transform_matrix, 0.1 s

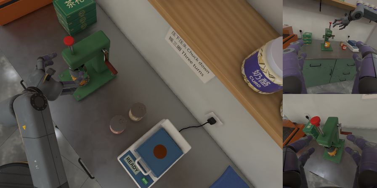R 704 -435 405, 79 -25 -56, -42 -89 -19, 101, tips 22 -60 176, 22 60 176, -22 60 176, -22 -60 176. L 467 96 370, 54 -84 -7, -83 -54 14, 151, tips 22 88 176, 22 -88 176, -22 -88 176, -22 88 176. Camera 393 -632 1150, 32 -14 -94, 9 -98 17
right matrix: 0.446 -0.416 0.792 0.704 -0.384 -0.889 -0.251 -0.435 0.808 -0.192 -0.556 0.405; gripper: 0.101; thumb: 0.022 -0.060 0.176; index: 0.022 0.060 0.176; middle: -0.022 0.060 0.176; ring: -0.022 -0.060 0.176
left matrix: 0.154 -0.829 0.538 0.467 0.017 -0.542 -0.840 0.096 0.988 0.138 -0.069 0.370; gripper: 0.151; thumb: 0.022 0.088 0.176; index: 0.022 -0.088 0.176; middle: -0.022 -0.088 0.176; ring: -0.022 0.088 0.176

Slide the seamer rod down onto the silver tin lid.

right matrix: 0.404 -0.453 0.795 0.729 -0.439 -0.858 -0.265 -0.455 0.802 -0.242 -0.546 0.455; gripper: 0.102; index: 0.022 0.061 0.176
left matrix: 0.154 -0.829 0.537 0.468 0.017 -0.542 -0.840 0.096 0.988 0.139 -0.070 0.370
